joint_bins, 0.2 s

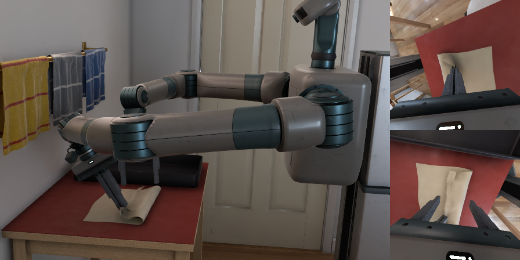R joints 88 28 -91 101 98 -80 -18, 568 -48 69, -12 19 -97, -99 -1 12, 94. L joints 84 13 -94 63 112 -103 -38, 596 62 34, -53 0 -85, 85 0 -53, 2. Torso joints 614. Base. Camera 272 1220 539, 10 -97 -23, -99 -11 3

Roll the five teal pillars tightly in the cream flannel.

126 130 127 144 112 138 142 195 128 128 128 128 128 128 128 9 128 128 128 128
